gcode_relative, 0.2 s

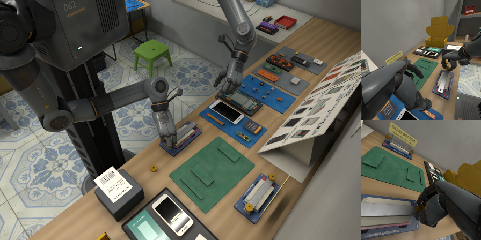R 351 33 56, 3 -2 -100, 75 -66 3, 18, tips 16 30 122, 25 62 123, 6 67 124, -14 43 56. L 429 265 187, -37 -28 -88, -61 79 0, 38, tips 17 -9 124, 27 -83 125, 6 -44 75, -13 -40 67. Base. Camera 682 -429 819, -35 57 -75, 84 54 2

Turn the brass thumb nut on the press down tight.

T1 G91 G1 X0.5 Y-0.1 Z0.1 A0.0 B0.0 C0.0 S19.5
T1 M100 (thumb) -0.6 -6.6 1.6
T1 M100 (index) 0.0 2.1 0.6
T1 M100 (middle) 0.0 3.0 1.0
